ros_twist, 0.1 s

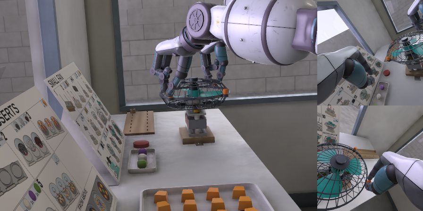R 593 -169 178, 0 0 -100, 77 -63 0, 0, tips 21 42 153, 24 72 155, 9 54 86. L 744 144 206, 24 -26 -94, -62 70 -35, 0, tips 21 -44 153, 24 -72 155, 8 -54 93. Base. Camera 707 1263 386, 5 -98 -20, -100 -4 -5

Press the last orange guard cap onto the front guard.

right_twist: {linear: {x: 0.000, y: 0.000, z: 0.000}, angular: {x: 0.00, y: 0.00, z: 0.00}}
right_gripper: {position: 0.000}
right_thumb: {thumb_x: -0.007, thumb_y: -0.010, thumb_z: 0.002}
right_index: {index_x: -0.007, index_y: 0.011, index_z: 0.004}
right_middle: {middle_x: 0.000, middle_y: 0.000, middle_z: 0.000}
left_twist: {linear: {x: 0.000, y: 0.000, z: 0.000}, angular: {x: 0.00, y: 0.00, z: 0.00}}
left_gripper: {position: 0.000}
left_thumb: {thumb_x: 0.000, thumb_y: 0.000, thumb_z: 0.000}
left_index: {index_x: 0.000, index_y: 0.000, index_z: 0.000}
left_middle: {middle_x: 0.000, middle_y: 0.000, middle_z: 0.000}
cmd_vel: {linear: {x: 0.000, y: 0.000}, angular: {z: 0.00}}
